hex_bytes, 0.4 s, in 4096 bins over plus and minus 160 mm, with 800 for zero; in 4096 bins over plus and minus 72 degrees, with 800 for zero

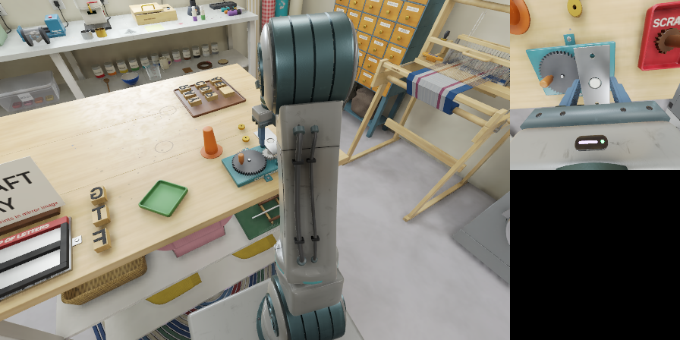R 48 477 586, 0 100 0, 87 0 48, 55. Base. Head -23 47. Camera 568, 0 73 68, 100 0 0

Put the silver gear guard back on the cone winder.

7F9803880800800800972800800800800800
